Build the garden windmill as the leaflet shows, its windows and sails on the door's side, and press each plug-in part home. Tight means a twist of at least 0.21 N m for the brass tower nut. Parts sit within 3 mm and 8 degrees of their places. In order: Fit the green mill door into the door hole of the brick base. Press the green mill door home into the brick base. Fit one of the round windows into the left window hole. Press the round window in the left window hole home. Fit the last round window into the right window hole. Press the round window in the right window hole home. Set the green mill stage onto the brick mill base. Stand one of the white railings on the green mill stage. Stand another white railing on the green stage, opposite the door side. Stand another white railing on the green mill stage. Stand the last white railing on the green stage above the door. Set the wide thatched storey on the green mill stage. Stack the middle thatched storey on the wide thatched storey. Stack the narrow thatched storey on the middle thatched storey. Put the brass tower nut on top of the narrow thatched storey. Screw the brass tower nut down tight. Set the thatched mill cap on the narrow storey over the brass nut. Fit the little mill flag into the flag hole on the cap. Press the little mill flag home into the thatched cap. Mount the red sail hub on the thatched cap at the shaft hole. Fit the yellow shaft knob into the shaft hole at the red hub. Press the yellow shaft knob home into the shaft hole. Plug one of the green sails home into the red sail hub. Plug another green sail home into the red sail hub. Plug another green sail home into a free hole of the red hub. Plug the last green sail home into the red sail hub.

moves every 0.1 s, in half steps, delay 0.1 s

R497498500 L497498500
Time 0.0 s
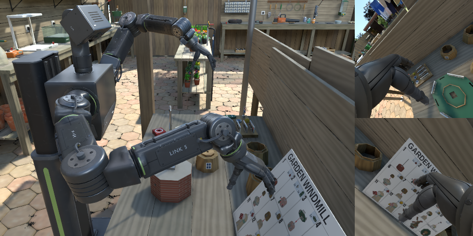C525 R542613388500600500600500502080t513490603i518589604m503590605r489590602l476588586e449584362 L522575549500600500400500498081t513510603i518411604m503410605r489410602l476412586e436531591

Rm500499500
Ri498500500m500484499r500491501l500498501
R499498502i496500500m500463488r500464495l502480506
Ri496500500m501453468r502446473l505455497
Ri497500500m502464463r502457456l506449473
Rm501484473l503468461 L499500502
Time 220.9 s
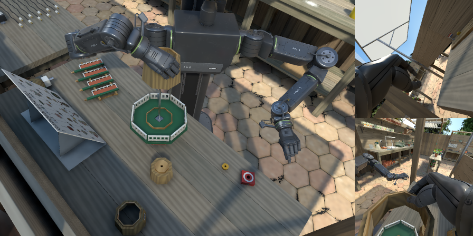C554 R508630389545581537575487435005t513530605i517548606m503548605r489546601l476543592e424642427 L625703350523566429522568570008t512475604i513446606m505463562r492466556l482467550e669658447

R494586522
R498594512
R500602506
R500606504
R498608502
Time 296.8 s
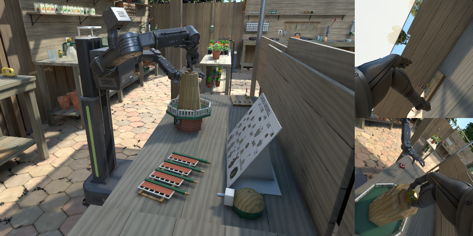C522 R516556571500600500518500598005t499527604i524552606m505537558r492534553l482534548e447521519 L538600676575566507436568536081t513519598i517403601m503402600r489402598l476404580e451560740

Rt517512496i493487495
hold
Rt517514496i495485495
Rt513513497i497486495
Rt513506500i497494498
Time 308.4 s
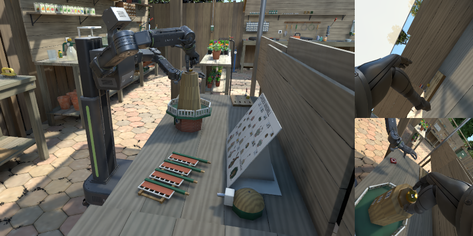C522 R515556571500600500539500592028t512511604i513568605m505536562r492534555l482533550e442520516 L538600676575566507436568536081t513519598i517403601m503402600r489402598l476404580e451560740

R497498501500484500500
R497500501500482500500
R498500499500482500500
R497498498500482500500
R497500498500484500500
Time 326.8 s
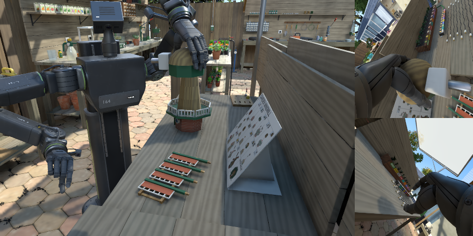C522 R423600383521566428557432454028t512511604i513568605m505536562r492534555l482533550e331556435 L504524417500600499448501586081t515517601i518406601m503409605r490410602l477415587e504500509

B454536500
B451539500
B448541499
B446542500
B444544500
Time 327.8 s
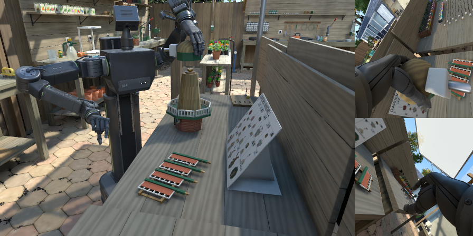C522 R428600454521566428557432454028t512511604i513568605m505536562r492534555l482533550e337556505 L510524489500600499448501586081t515517601i519405601m504409605r490410602l477415587e509500578

B442545500
B444544500
B446543500
B448541500
B450539500
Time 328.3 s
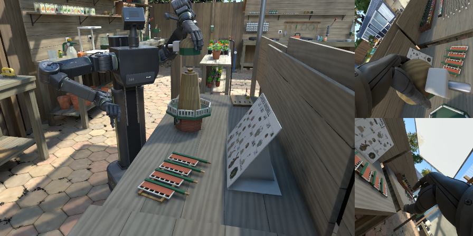C522 R431600492521566428557432454028t512511604i513568605m505536562r492534555l482533550e340556544 L513524527500600499448501586081t514517601i519406601m504409605r490410602l477415587e513500616

B453537499
B457534499
B461531500
B465527500
B470524500
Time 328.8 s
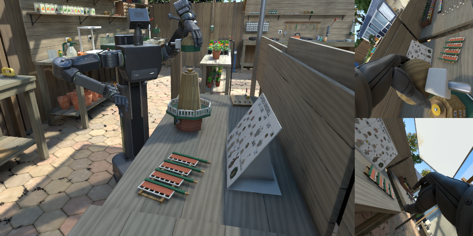C522 R434600522521566428557432454028t512511604i513568605m505536562r492534555l482533550e342556574 L515524556500600499448501586081t514517601i519406601m504409605r490410602l477415587e515500647

B474520500
B479517500
B484513500
B489508500
B494504500
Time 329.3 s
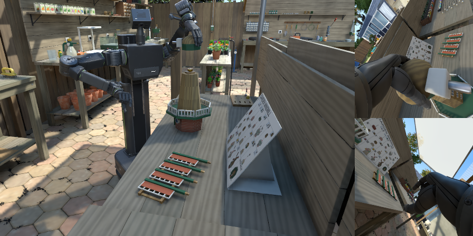C522 R435600537521566428557432454028t512511604i513568605m505536562r492534555l482533550e344556591 L516524571500600499448501586081t514517601i519406601m504409605r490410602l477415587e516500663

hold
hold
hold
hold
hold
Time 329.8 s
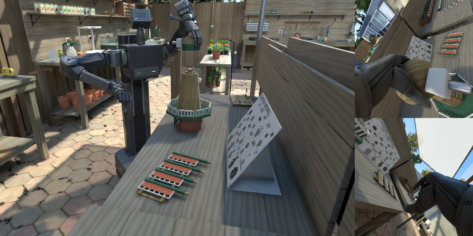C522 R435600537521566428557432454028t512511604i513568605m505536562r492534555l482533550e344556592 L516524571500600499448501586081t514517601i519406601m504409605r490410602l477415587e516500665

hold
hold
L501502503
L499528502
L500560500
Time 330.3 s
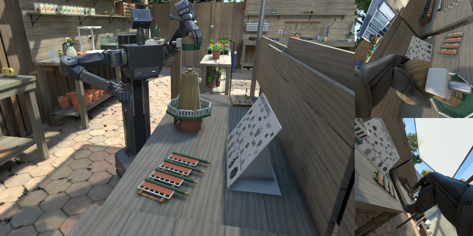C522 R435600537521566428557432454028t512511604i513568605m505536562r492534555l482533550e344556592 L516525572500600499448501586081t514517601i519406601m504409605r490410602l477415587e517500665

L499596497
L499618494e527524496
L498616496e522522493
L497598501
L499560504
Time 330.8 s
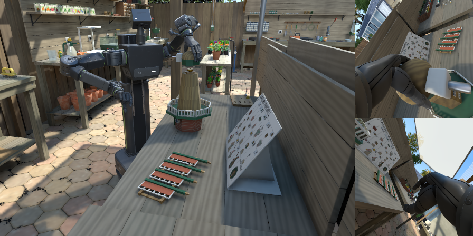C522 R435600537521566428557432454028t512511604i513568605m505536562r492534555l482533550e344556592 L516545570501600499448501586081t514517601i519406601m504409605r490410602l477415587e521503665

L501528506t495479504m501520501r502509502
hold
hold
hold
L498502506499500504500
L497506508497500508500
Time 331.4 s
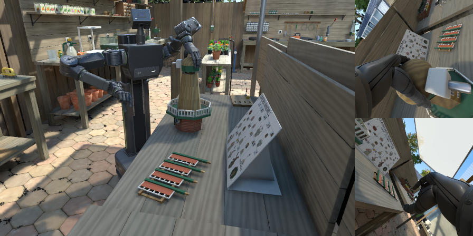C522 R435600537521566428557432454028t512511604i513568605m505536562r492534555l482533550e344556592 L516551570500600499448501586081t515517601i519406601m504409605r490410602l477415587e523505665

L497512508497498508500
L499514504
L501510503
hold
hold
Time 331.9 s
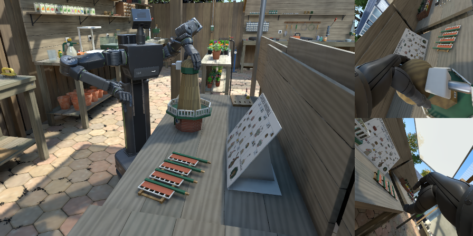C522 R435600538521566428557432454028t512511604i513568605m505536562r492534555l482533550e344556592 L515554571497600498448500585081t515517601i519406601m504409605r490410602l477415587e525506666

hold
hold
hold
hold
L501496506
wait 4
L499504504
L499510504
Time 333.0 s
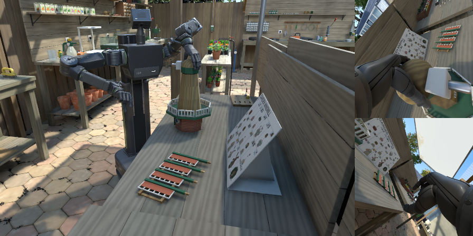C522 R435600537521566428557432454028t512511604i513568605m505536562r492534555l482533550e344556592 L515554571497600498448500585081t515517601i519406601m504409605r490410602l477415587e525506666

L501514503
L501514503
hold
hold
hold
L501516503
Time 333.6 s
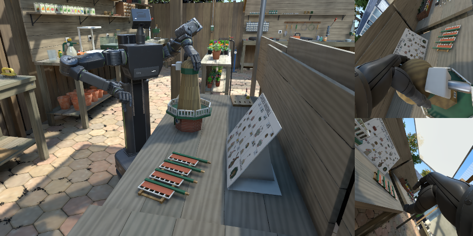C522 R435600538521566428557432454028t512511604i513568605m505536562r492534555l482533550e344556592 L515555571497600498448500585081t515517601i519405601m504409605r490410602l477415587e525506665

L501518503
L501520503
L502520504
Lt500470505i498521506m500515501r500506501
hold
hold
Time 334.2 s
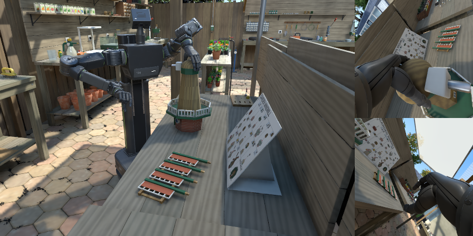C522 R434600538521566428557432454028t512511604i513568605m505536562r492534555l482533550e344556592 L515555571497600498448500585081t515516601i519404600m503408605r490409602l477415587e526507665

L502520501500500500500i498522506r500505501
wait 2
L502514501
L502508501
L502500501
L502496501t502475505i499517506m500512502r500503501
Lt499493502i500505502m500504501r500501500
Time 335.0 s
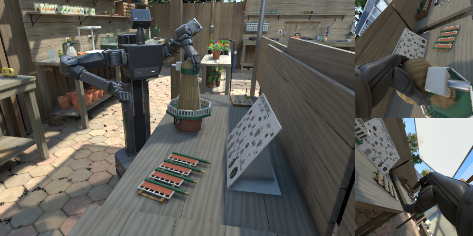C522 R435600538521566428557432454028t512511604i513568605m505536562r492534555l482533550e344556592 L515555571496600498448499586081t516515601i518403600m503408604r489408601l477415587e526507665

Lt500501500i500499500m500499500r500499500
Lt500501499i500499499m500499499r500499499l500498499
Lt500501499i500499499m500499499r500498499l500497498
Lt500500499i500499498m500498498r500497498l500497498
L502498504t499504497i500495496m500493495r500494496l500493495
Lt498510493i499490493m500488491r500489493l499487490
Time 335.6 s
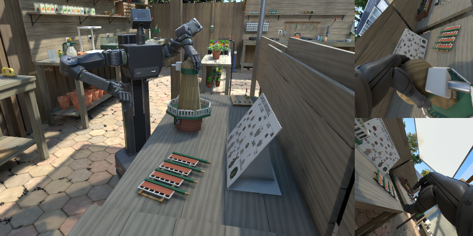C522 R435600537521566428557432454028t512511604i513568605m505536562r492534555l482533550e344556592 L515555571497600498448500585081t516519599i519401598m503404603r489405599l477412585e526507666

Lt497510492i499492494r501489493l499489492
Lt496506495i499497497l499492492
Lt499501498i500501500l499496496
Lr500499499l499497497
Li500501501
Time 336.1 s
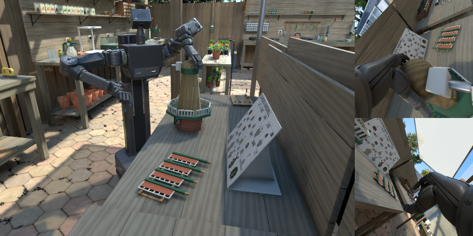C522 R435600538521566428557432454028t512511604i513568605m505536562r492534555l482533550e344556592 L515555571497600498448500585081t513528592i518393592m503393594r490393592l476399575e526507666

hold
hold
L501472503e490492501
L501444503e484486502
L499422504e482482502
L501422506t499500500e484486502
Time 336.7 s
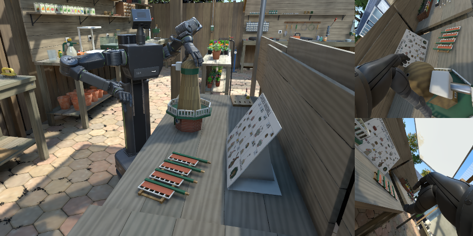C522 R435600537521566428557432454028t512511604i513568605m505536562r492534555l482533550e344556592 L515550571497600498448500585081t513528592i518394593m503393594r490393591l475398573e525505666

L502444504
L502470504
hold
hold
hold
Lt500500501i499501501m501501500
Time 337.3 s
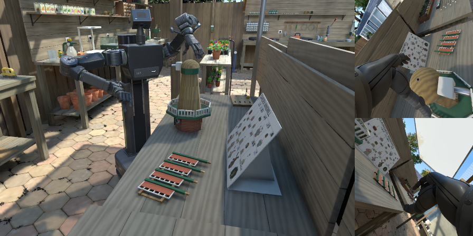C522 R435600537521566428557432454028t512511604i513568605m505536562r492534555l482533550e344556592 L515541571497600498448500585081t512528592i518394593m503393594r490393591l475398573e522503667

Lt500496504i498504504m500513503r500507503l500501501
Lt502491507i496510508m500548498r500535507l501517512
Lt502487509i496514509m501561481r501566487l504548513
Lt502487507i497513507m502552466r502561466l507565488
Lm502525471r501536460l506550465
Lt498495502r501510475l504522467
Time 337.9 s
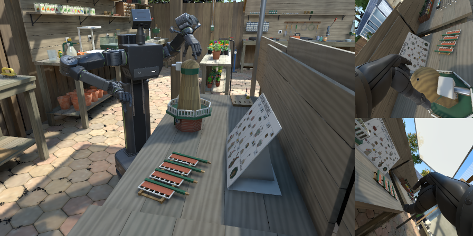C522 R435600538521566428557432454028t512511604i513568605m505536562r492534555l482533550e344556593 L515541571497600498448500585072t514515601i514407602m504455578r490457582l479446586e522503667

Lt498498501m501502495l501503483
Lm500501498r501500496l501500497
L505492518494500501500t500490502i500506502l500500497
L516482544482502502500t500488501i500511501r500500499
L529466576468504505500t500487501i500511501
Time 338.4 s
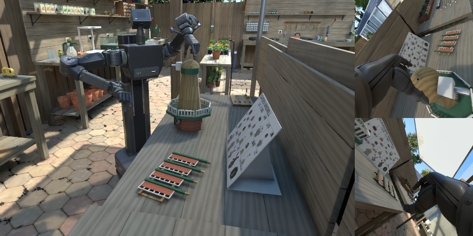C522 R435600537521566428557432454028t512511604i513568605m505536562r492534555l482533550e344556593 L515541571497600497448500585059t513509604i513412604m505463563r492466556l482468552e523503667

L539454607455504506500t500489500i500511500e577486649
L545446625448506509500t500489500i500512500e579502671
L543446631446506510500t500488500i500513500e576524679
L543446631446508510500t500489500i500512500e578560673
L541448630446506510500t500496500i500504500e576594665
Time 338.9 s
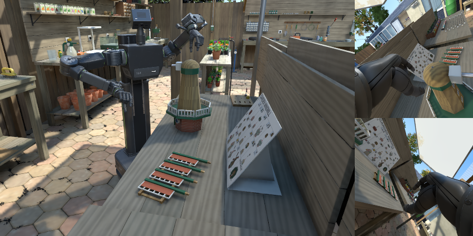C522 R435600538521566428557432454028t512511604i513568605m505536562r492534555l482533550e344556593 L523532591492594468450524583029t513489605i513432605m505464563r492466555l482468550e538502697

L546448631446506510500t501486497i501514497m500500498r500500498l500499498e564616657
L549450630446506510500t500501500i500502500m500499500r500499500l500499500e550636646
L550452631444506509500t500497499i500504499m500499500r500500501e532650636
L553458631442504508500t499504501i499496501m500500501r500500501l500500501
L557466631441502506500
